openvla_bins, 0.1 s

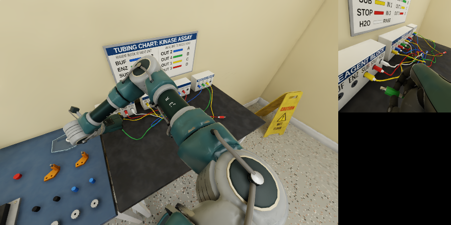R -278 62 659, -15 32 94, 78 -55 31, 1, tips 18 35 106, 19 57 107, 6 45 63, -11 43 55, -22 42 51. Base. Head -49 46. Camera 595, 0 -69 -72

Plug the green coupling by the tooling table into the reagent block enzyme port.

123 128 138 133 137 132 0 128 130 127 128 126 127 128 128 128 128 128 128 128 128 128 128 128 128 128 128
